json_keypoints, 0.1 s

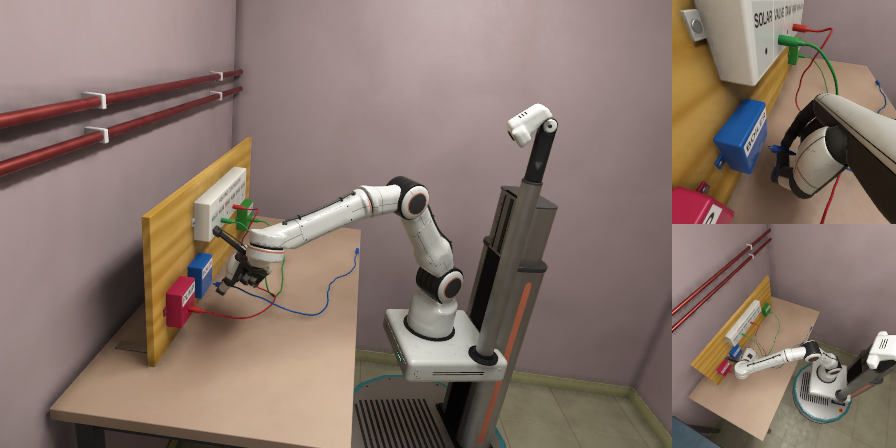R 727 76 88, 48 -13 -87, -27 -96 -1, 0, tips 25 51 154, 26 79 156, 9 64 89, -15 61 79, -31 59 72. Base. Camera 655 1225 757, -18 -91 -37, -98 15 12
{"arm": {"points": [668.7, 91.2, 191.5, 729.5, 85.3, 87.8, 724.2, 66.1, 87.7], "thumb": [24.9, 51.3, 154.2], "index": [26.0, 79.0, 156.4], "middle": [9.0, 63.8, 88.8], "ring": [-14.6, 61.3, 79.2], "little": [-31.1, 59.4, 71.9]}, "base": [0.0, 0.0, 0.000]}

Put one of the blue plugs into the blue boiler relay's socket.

{"arm": {"points": [668.1, 91.7, 191.7, 729.5, 85.9, 88.2, 724.1, 66.6, 88.1], "thumb": [25.9, 55.3, 153.2], "index": [27.0, 75.0, 154.4], "middle": [9.0, 63.3, 89.6], "ring": [-14.2, 61.2, 79.5], "little": [-30.4, 59.4, 71.9]}, "base": [0.1, 0.0, 0.000]}
